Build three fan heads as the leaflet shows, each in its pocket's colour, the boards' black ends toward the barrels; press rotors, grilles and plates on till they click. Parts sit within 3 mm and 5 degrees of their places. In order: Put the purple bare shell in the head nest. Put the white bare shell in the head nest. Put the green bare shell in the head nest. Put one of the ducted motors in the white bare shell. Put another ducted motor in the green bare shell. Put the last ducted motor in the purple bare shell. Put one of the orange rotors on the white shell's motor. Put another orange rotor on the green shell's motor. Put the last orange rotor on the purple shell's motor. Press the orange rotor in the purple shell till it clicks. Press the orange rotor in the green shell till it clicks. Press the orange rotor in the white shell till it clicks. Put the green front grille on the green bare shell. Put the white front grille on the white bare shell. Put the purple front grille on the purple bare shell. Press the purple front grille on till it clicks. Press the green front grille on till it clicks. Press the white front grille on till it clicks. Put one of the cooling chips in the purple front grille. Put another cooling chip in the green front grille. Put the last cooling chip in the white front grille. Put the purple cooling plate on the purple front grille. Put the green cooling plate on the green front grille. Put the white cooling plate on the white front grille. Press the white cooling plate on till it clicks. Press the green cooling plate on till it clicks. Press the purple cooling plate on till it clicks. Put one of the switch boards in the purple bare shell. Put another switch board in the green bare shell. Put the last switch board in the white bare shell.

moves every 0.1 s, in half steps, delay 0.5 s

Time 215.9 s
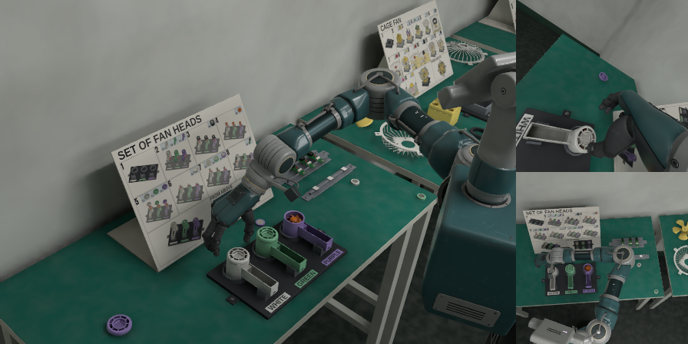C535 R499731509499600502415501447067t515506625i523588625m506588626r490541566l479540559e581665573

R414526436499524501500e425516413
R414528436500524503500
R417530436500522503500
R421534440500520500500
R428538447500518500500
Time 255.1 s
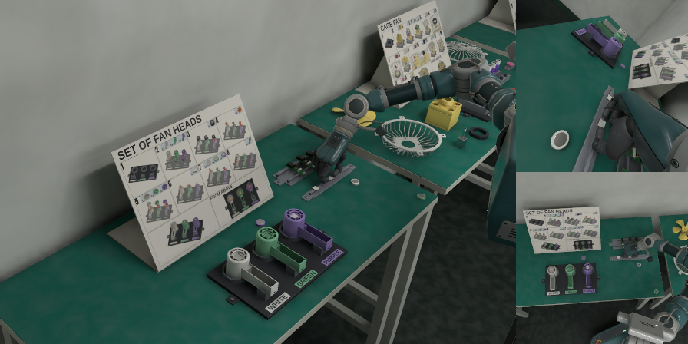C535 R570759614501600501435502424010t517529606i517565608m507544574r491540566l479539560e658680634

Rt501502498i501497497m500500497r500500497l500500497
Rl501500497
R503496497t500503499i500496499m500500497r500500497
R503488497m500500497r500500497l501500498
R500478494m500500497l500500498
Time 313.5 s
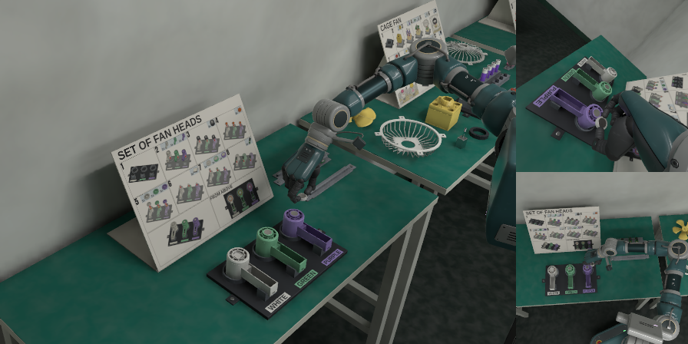C535 R542735558500600501435501424010t517529607i518564608m506544565r490542558l478542552e622665623

R433492409e434510413
R435500412e440520411
R440508419e451522414
R449520435
R465534453
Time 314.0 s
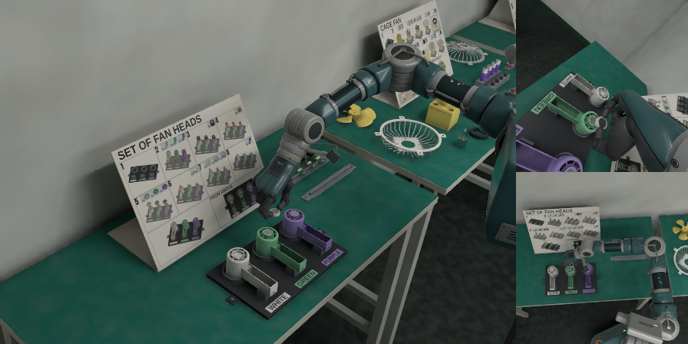C535 R523731535501600502435502424010t517529607i518564608m506544565r490542558l478542552e601662606

R480536472
R492532486
R497520494
hold
hold
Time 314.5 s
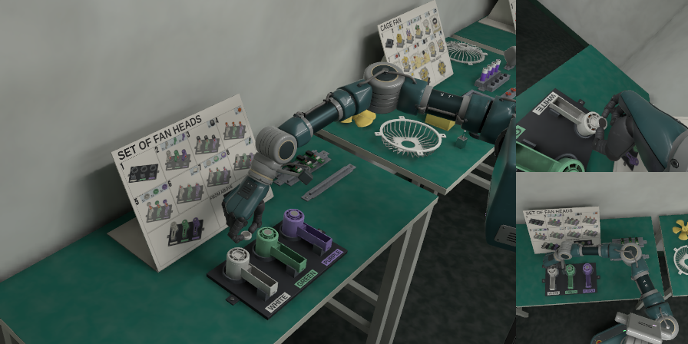C535 R508733516501600502435502424010t517529607i518564608m506544565r490542558l478542552e586667584

hold
hold
hold
R503500500
hold
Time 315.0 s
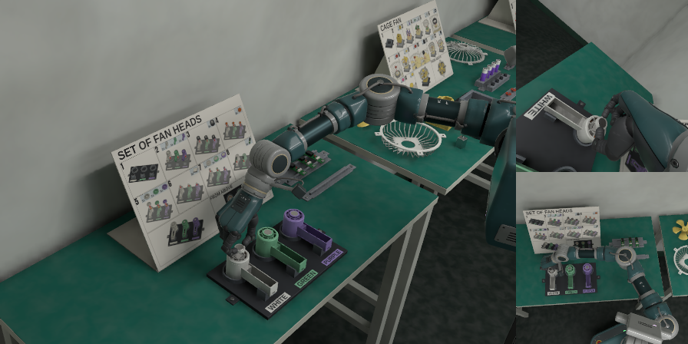C535 R505739513500600502435501424010t517529607i518564608m506544565r490542558l478542552e584672579

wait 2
R501500499501500501500
R500502500503500506500
R500504503504500510500
R500508503504500510500
R500516500
R501522499501500501500
R501522499
R501514499
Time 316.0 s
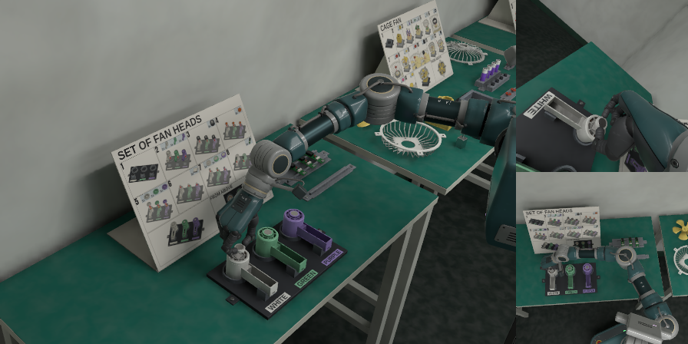C535 R505739513498600503435501424010t517529607i518564608m506544565r490542558l478542552e584671579

hold
hold
Ri500497499
Rt500501500i500499500
Rt500499500i500501500
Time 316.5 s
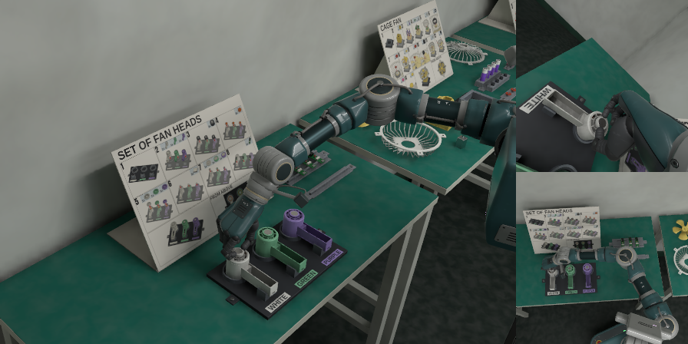C535 R505744514494600505435500424010t517529607i518564608m506544565r490542558l478542552e585673580

Rt500498500
Rt500497500i500502500
Rt500497500i500503500
Rt500497500i500504500
Rt499497500
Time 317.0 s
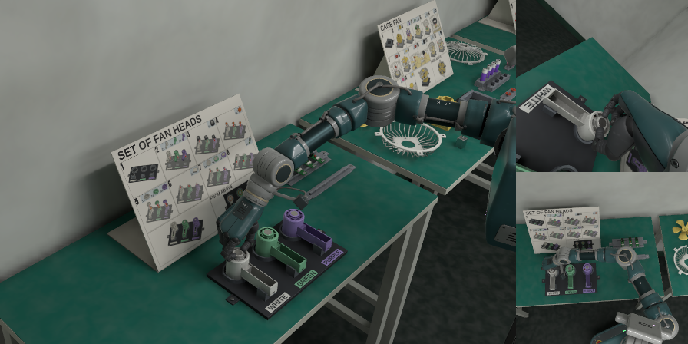C535 R505744514494600505435500424010t518529607i518564608m506544565r490542558l478542552e585673579

hold
R501490499e500488497
R501480499e497486497
R501464499499500496500t500501500i499500500m500500502r500500502l500499502
R504460501496500493500m500499505r500500503l500498504
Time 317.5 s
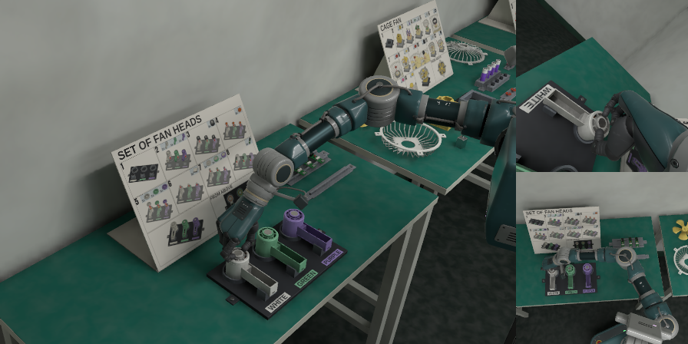C535 R505744514494600505435500424015t517526606i518567608m506544565r490542558l478542552e585673579

R503458503496500493500m500500506r500500504l500500503
R504474501497500494500m500500506r500500503l501499504
R501484499m500500504l501499503
Rm500500503r500500502l501499503
Rr500500502
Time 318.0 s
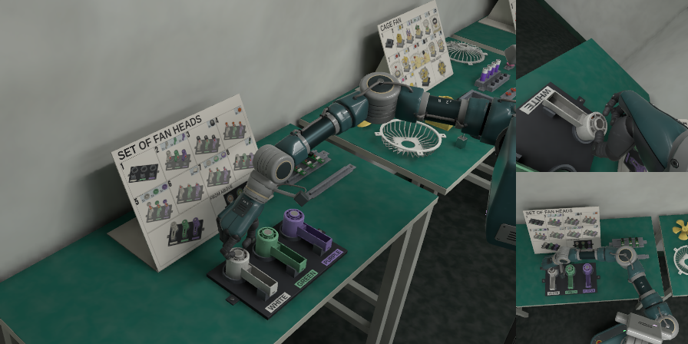C535 R505741514495600504435500424017t517524606i517569607m506544565r490542558l478541553e585671579

R503500497m500500501
Rt501501500r500499501l500500501
Rt513507503i499509505m500500505r500499501
Rt536524500i500531510m498510532r500497516l501498505
Rt546542489i502554502m497553551r497522548l497507528
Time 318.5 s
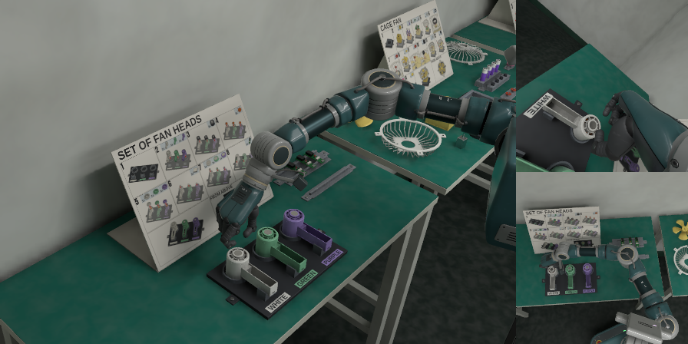C535 R505735515499600502435501424016t517525606i517569607m506544573r490542563l479539558e585669580

Rt534554475i506560484m498597527r492574548l487541544
Rt507554467i508535485m500595491r493603510l478575523
Rt490538474i508514490r496577483l483570498
Rt494517485i505506495m501511492r500526486l495532489
Rt495503500i499494506m500491507r501501499l500510492
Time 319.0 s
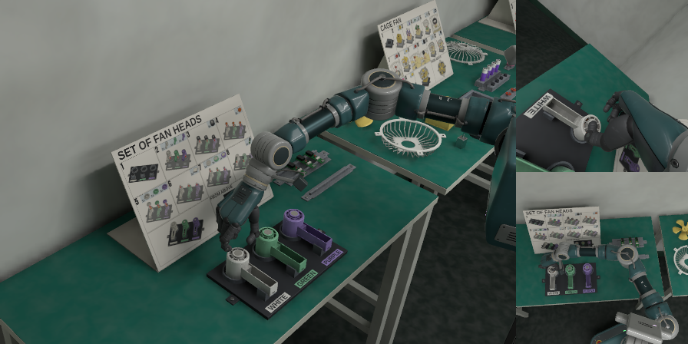C535 R505735515499600502435501424015t543539610i516591617m505547598r490538576l480538564e585669580

Rt497486511i491464524m499453521r501479513l501497502
Rt487472515i490431527m500412500r504429511l507462511
Rt476460509i495422514m502414466r506408476l516428492
Rt468458496i500449501m503448453r506432450l516436467
Rt476471493i502477497m502485470r503475456l519471461
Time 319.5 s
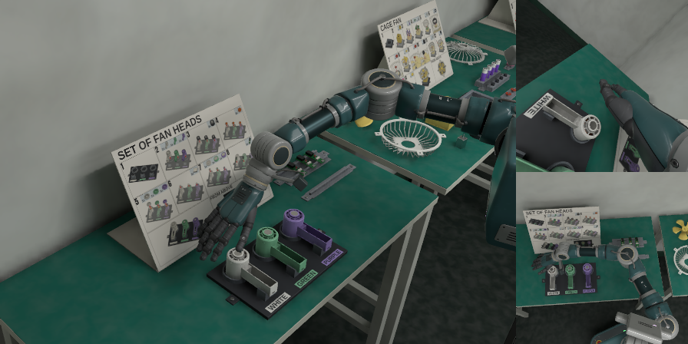C535 R505735515499600502435501424029t561601573i526640600m504650605r482641602l458614594e585669580

Rt488485495i500494499l506495478
Rm500499494r500500495l501499492
R501500499t498498499i500497499m500500496l500500495
R501506499i501497499m500500497
R500514497t498498499r500500499
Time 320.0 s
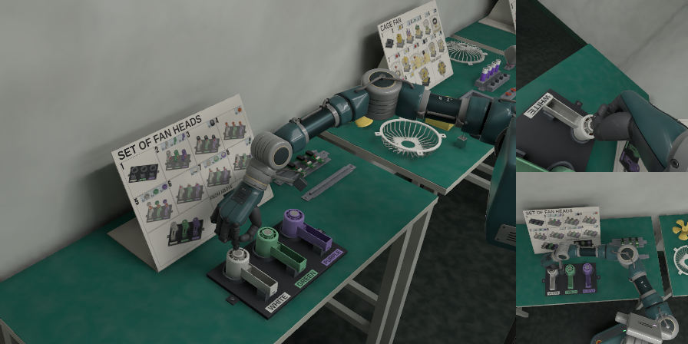C535 R505735515499600502435501424000t531555584i517554626m506545583r490541577l476541576e585669581

R500520497
R503522497t499500500
R503522497
R501520499
R503524500501500499500i499502501
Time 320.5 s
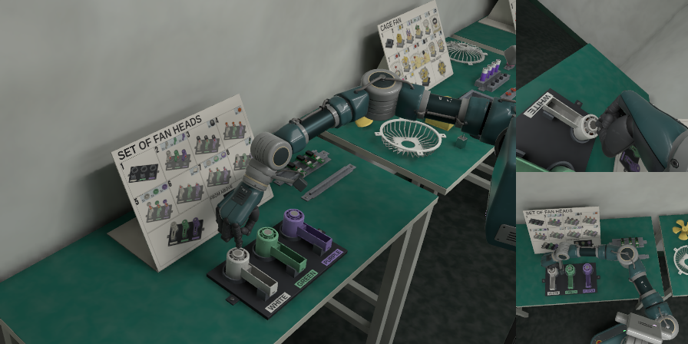C535 R505736515499600502435501424000t522545581i518548624m506544575r490540567l478538560e585669581

R504528501i499502501
R503528503i499503501
Ri499505502
Ri499505502
Ri499506502
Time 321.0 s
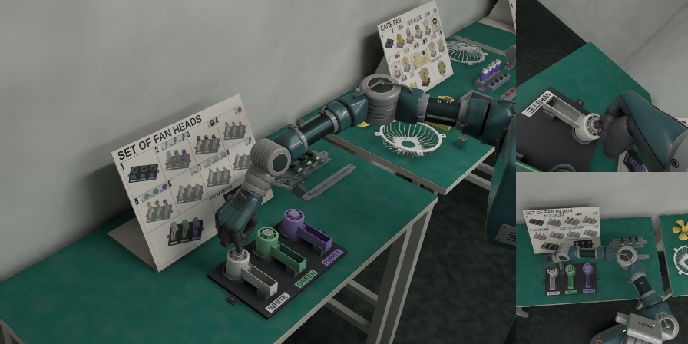C535 R505739514498600501435500424000t521544580i518544623m506544574r490540566l478538560e585672580

Ri498507503e501504499
R507518504
R507508504i498509503
R508492509i498507503
R513476513
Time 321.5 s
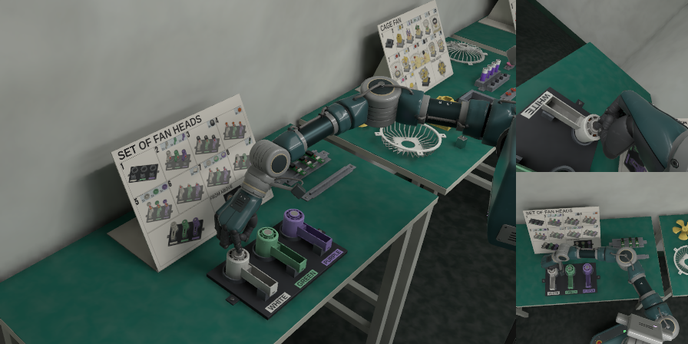C535 R504740514499600501435500424000t521544580i518543623m506544574r490540566l478538560e584674579

R527470530i499505501
R546476547i500499500
R558488564i501496499
R561498567e545480574
R553504560i500498499e542482562
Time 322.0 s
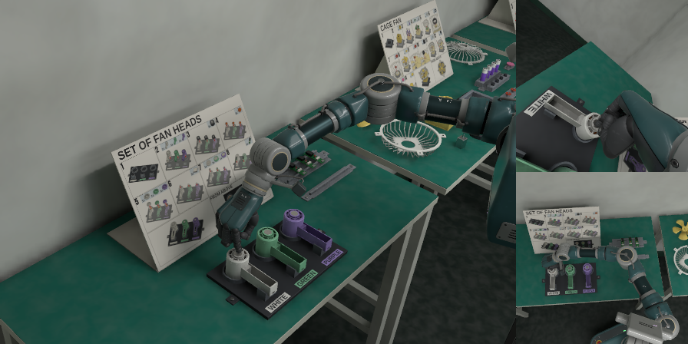C535 R505739515500600502435501424000t521544580i517550625m506544574r490540566l478538560e585672580

R544512547e535492547
R527516527e520508528
R513524513i500499500e508516511
R504524501i500498500
R501526499i500499500
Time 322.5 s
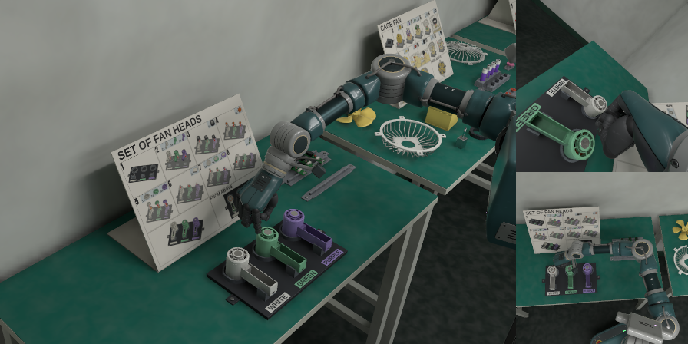C535 R517735529499600502435501424000t521544580i518548624m506544574r490540566l478538560e593666596

R503522497i500502501
R504528499
Ri499505502
R506526500i499505502
Ri499506502
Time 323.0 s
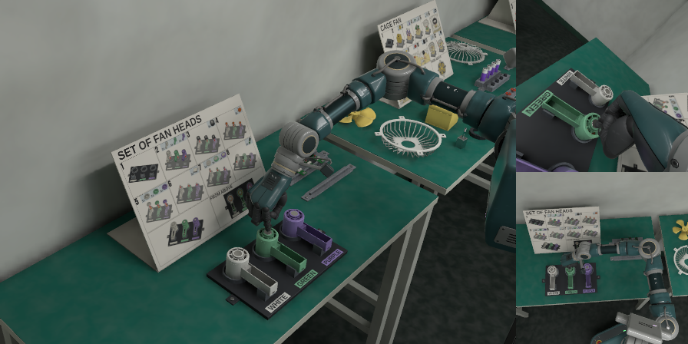C535 R522739535499600502435501424000t521544580i517546624m506544574r490540566l478538560e598666602

Ri499507503
hold
R507518501i498508503
R508508503i499507503
R510492504i499507503
R513476510i498509503
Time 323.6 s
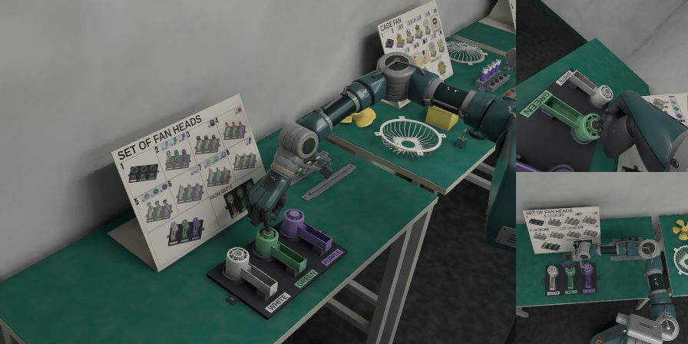C535 R521740534499600501435500424000t521544580i518543623m506544574r490540566l478538560e597668602

R528470526i499506502
R545476545i500499500e544484547
R556490562i501495499e555490555
R559498565e561496555
R552506558i500497499e555504547
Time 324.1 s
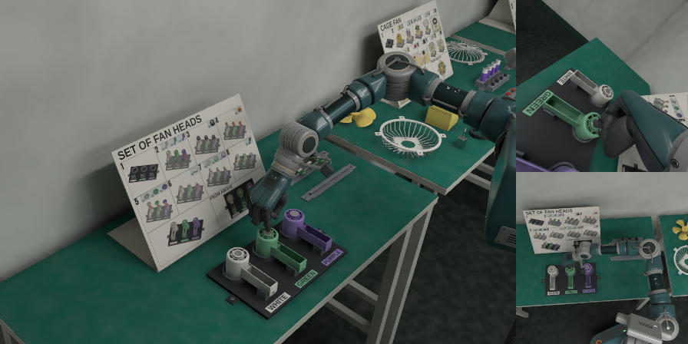C535 R522739535500600502435501424000t521544580i517548625m506544574r490540566l478538560e598667603

R541512544e542510534
R525520526e525512520
R513524510
R504524501
R501520499
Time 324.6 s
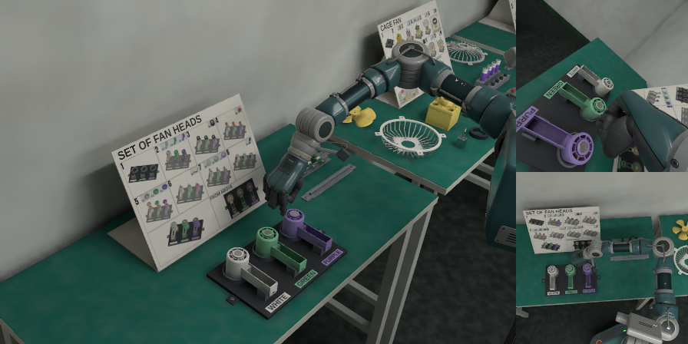C535 R533735547499600502435501424000t521544580i517548625m506544574r490540566l478538560e610663614

R501522499
R503528500
R503528500
Ri499503501
hold
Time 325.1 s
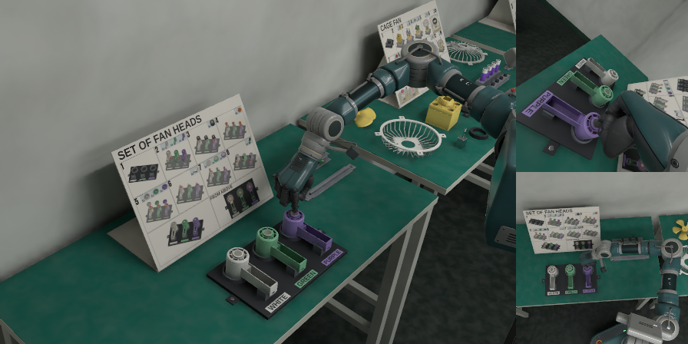C535 R539739554500600501435501424000t521544580i517546624m506544574r490540566l478538560e616665619

R506526503i499505502
hold
R507518504i499507502
R507510504i499508503
R506496503i498510503
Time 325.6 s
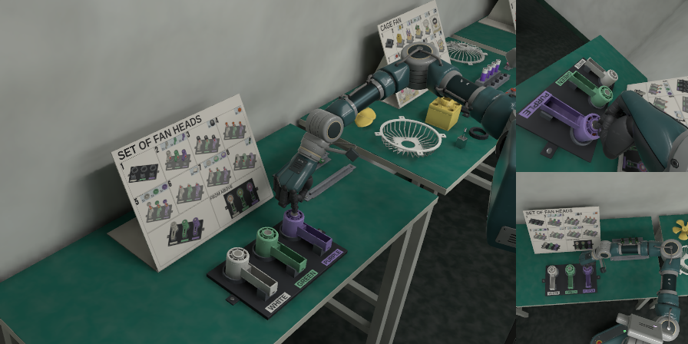C535 R538740553499600501435500424000t521544580i518543623m506544574r490540566l478538560e615666619

R506482500
R503474497i499507502
R503474494i500501500
R501484496i500498500
hold
hold
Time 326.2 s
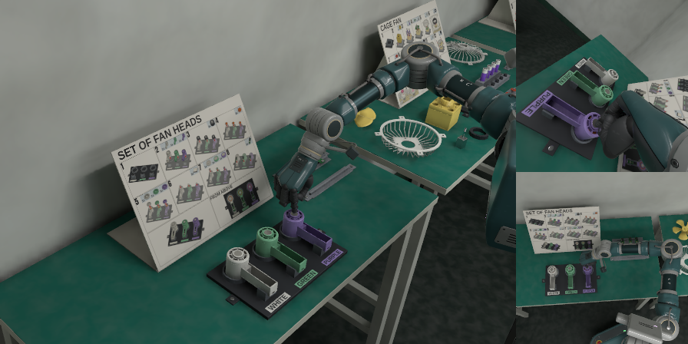C535 R539739554500600501435501424000t521544580i517549625m506544574r490540566l478538560e616666619

hold
Ri500499500
hold
R501500496
Re499496499
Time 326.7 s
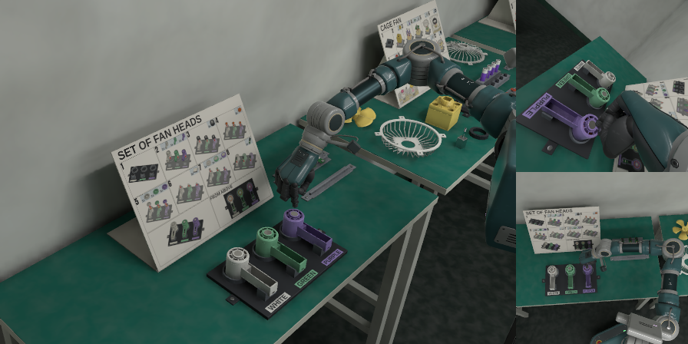C535 R539735554500600502435501424000t521544580i517548624m506544574r490540566l478538560e617664620

hold
hold
hold
Ri500501500
Rt500500508i499509503
Rt498491529i497528504
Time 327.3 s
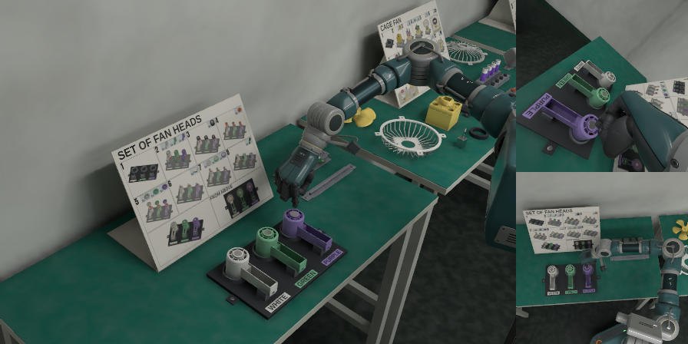C535 R539735554500600502435501424000t521544580i517547624m506544574r490540566l478538560e617664620

Rt496467542i497541503
Rt495450532i499547497l501500500
Rt497456513i500535495
Rt499474500
hold
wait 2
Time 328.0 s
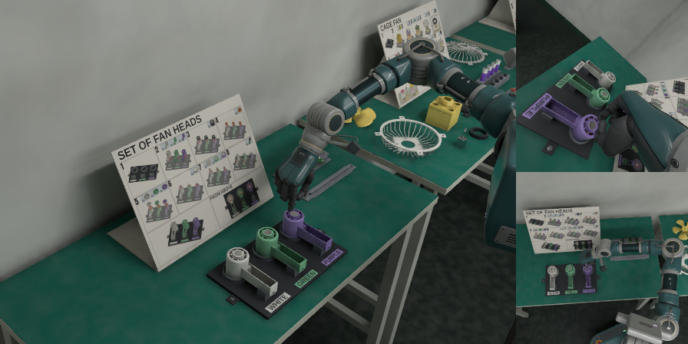C535 R539735554500600502435501424008t519534611i515570629m506544574r490540566l478538560e616663619

R503500506t499502501i500497501l500501500
R506502517t499507501i500492501
R508502534499500501500t499512501i500488501
R510502547t500513501i500490500
R512502564499500501500i500494497
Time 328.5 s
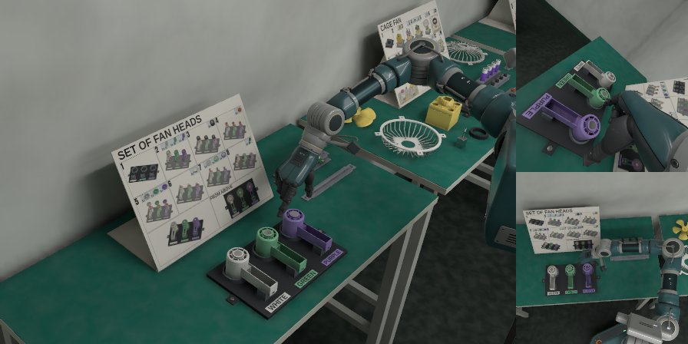C535 R539735554500600502435501424071t516489623i515605624m506544574r490540566l479538560e616663619

R515502578500500503500i500492490e551516529
R518504592497500503500t500500497i501488482e556516529
R521504603t500505492i501490485e558520527
R522506610499500501500t500510485i501491492e556522523
R522506613497500503500t500510484i501490499e554518520
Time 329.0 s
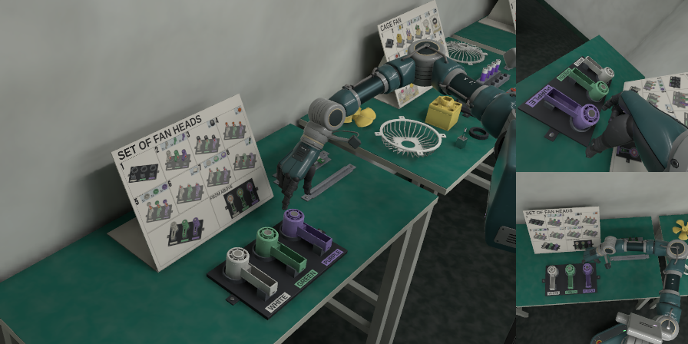C535 R541736562499600501435500424049t515502627i515591626m506544574r490540566l478539560e621665623

R522508613497500503500t501510489i501489500
R521506615t501510495i500495500
R522508613499500501500t501511499i500496500
R522510613497500503500t500503500i500499499
R522512613t500500499i501495498m500500498r500501499l501500499e516514501
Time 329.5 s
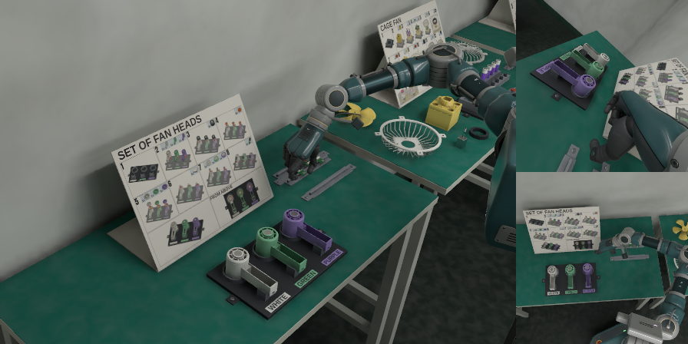C535 R546737588498600499435498424031t516513614i516574608m506544574r490540566l478539560e635670630

R521514612500500503500t500498500i500499500m500500501r500501500l501500500e497512500
R518520603500500503500t501503500m500500501e493516496
R518526592499500501500t501504500r500500501e477522494
R515532572499500501500t501505500
R511536551t500503499i500497499m500500499r500500499
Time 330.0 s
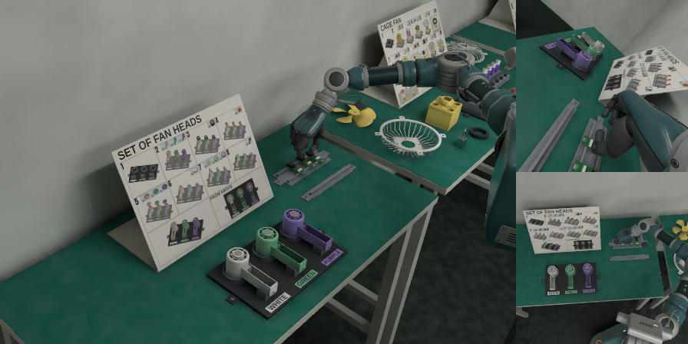C535 R551739618495600496435494424014t516525607i518565607m506544574r490540566l478539560e646675632

R507534527t500501500i500501500m500501500r500499500
R501524510i500501500m500500501
R503514500m500500501
hold
Rr500501500
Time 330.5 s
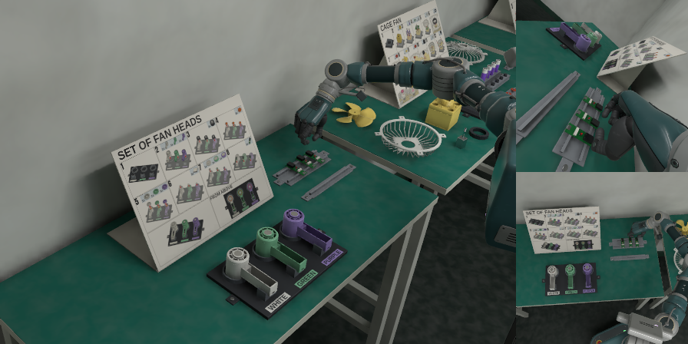C535 R556746642494600494435491424010t517528606i518564608m506543574r490541566l479539560e643679632

hold
hold
hold
R500498497
R500496497
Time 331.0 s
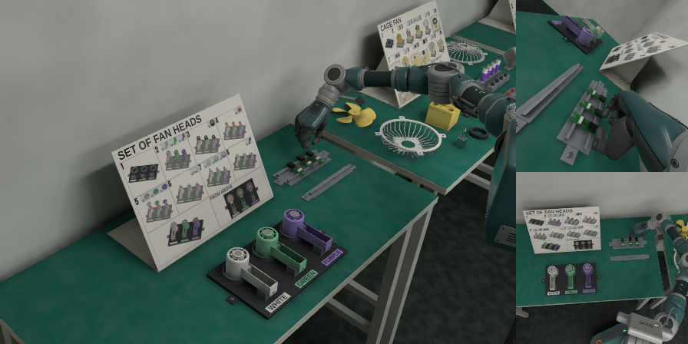C535 R556751644494600494435492424010t517529606i518565608m506544575r490540566l479539560e641683631

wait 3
R504504496
R506510494499500499500
R506518494
R503522497
R501522496
R501520496
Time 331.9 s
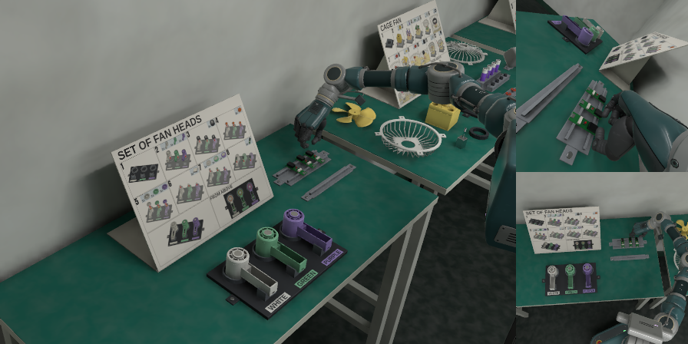C535 R556751644494600494435492424010t517529606i518565608m506544575r490540566l479539560e641682630

R503514497
R501508499
hold
R501500496
hold
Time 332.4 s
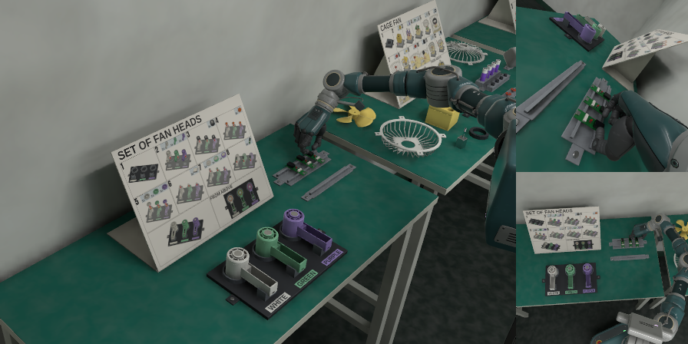C535 R557756644495600494435492424010t517529606i518565608m506544575r490540566l479539560e640685630

hold
Rt500503500i500497500
Rt500505500i500495500
hold
Ri500495500
Rt500502500i500495500
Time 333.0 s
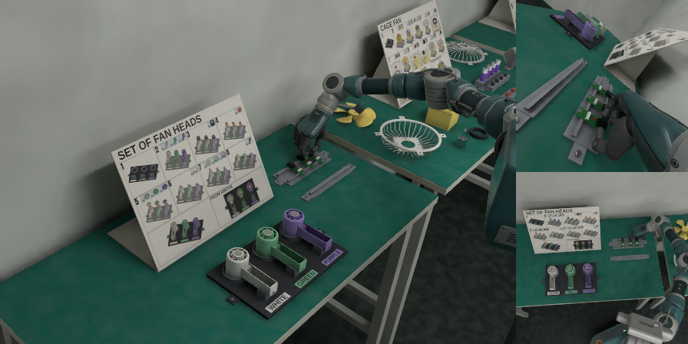C535 R557758644495600494435492424010t517529606i518565608m506544575r490540566l479539560e639686629

Rt500497500i500499500
Rt501500498i501498498m500500498r500500499l500500499
Rt501502498i501498498m500500497r500500497l500500497
Rt500504498i500497498m500500497
R501490496i500497499m500500497r500500497l501500497
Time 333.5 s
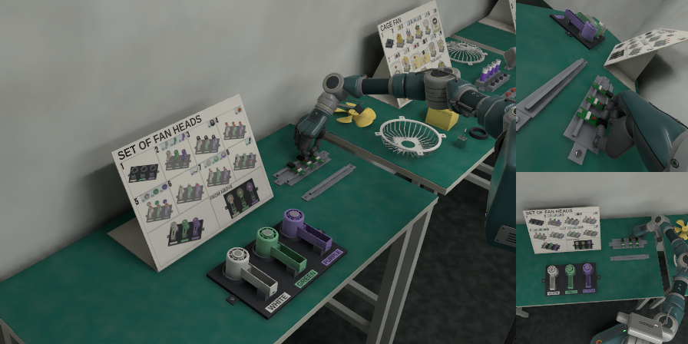C535 R557758644495600494435492424003t517533606i518560608m506543575r490540566l479539560e639686629

R501482496t500503499m500500497r500500497
R500470492i501496499m500500497r500500497l500500498
R500462483503500500500m500500497r500500497l500500498e510476507
R502456467504500501500
R499456450504500501500m500500497r500501498l500501498
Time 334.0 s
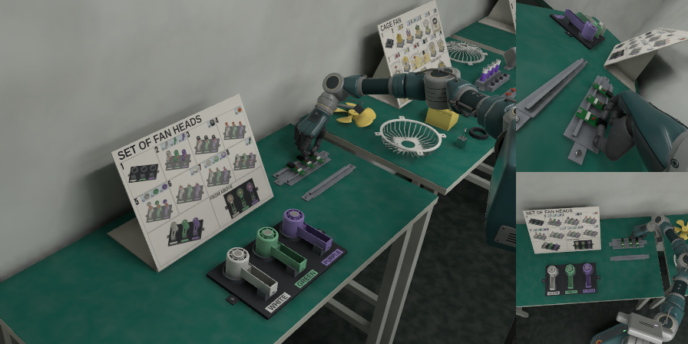C535 R557758644495600494435492424003t518533606i519559607m506544572r490540564l479539557e639686629

R499460434504500501500
R498462418507500501500
R496464402508500503500m500501499r499501499l500501499
R495466392508500503500e518476504
R495468387508500503500e506474503
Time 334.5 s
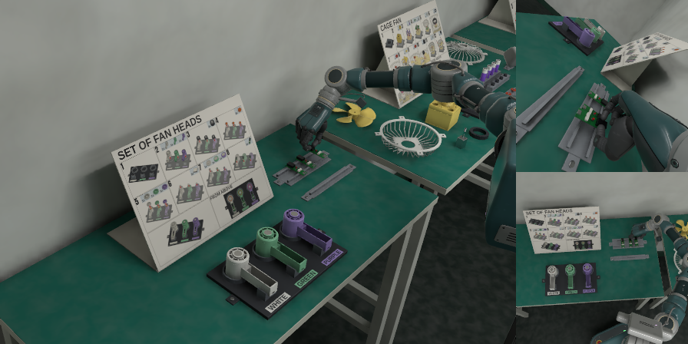C535 R557750640494600496435493424002t518533606i519558608m506544567r490540559l479540554e643681631

R495470384508500503500e499472501
R498474381508500503500
R496474380508500503500
R496476380510500501500
R495478381510502501500e451470487
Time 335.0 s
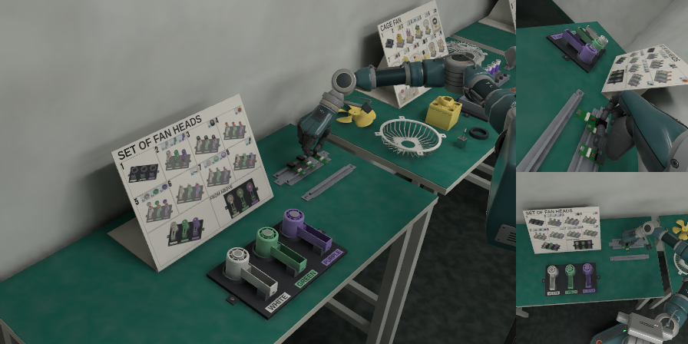C535 R555742620492600501435496424003t518533606i519558608m506544565r490542558l478541552e651675633

R493482380508502503500
R495484378508500503500
R496488380508500503500
R496492380508500503500
R496504385508502503500
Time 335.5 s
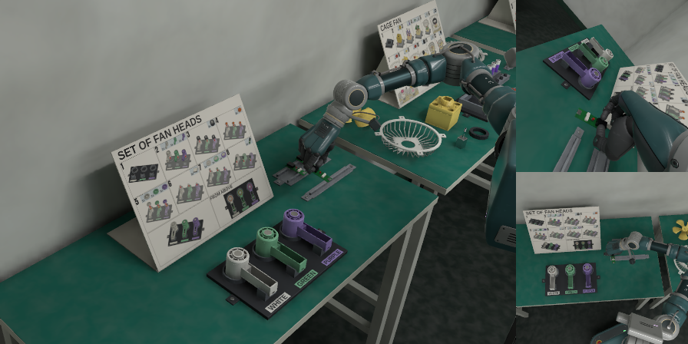C535 R553734588490599511435502424003t518533606i519558608m506545564r490542558l478541552e647669633

R498516398508502503500e420498456
R498530424
R499540450504500501500
R500540475
R500528489
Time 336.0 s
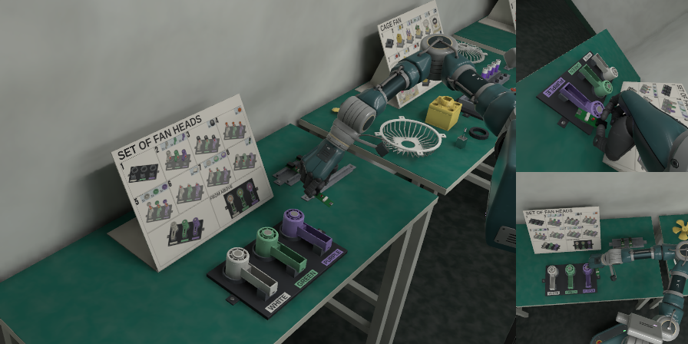C535 R551731558487597519435506424003t518533606i519558608m506545564r490542558l478541552e629663626

R501514496
hold
hold
hold
R499504499499506501500
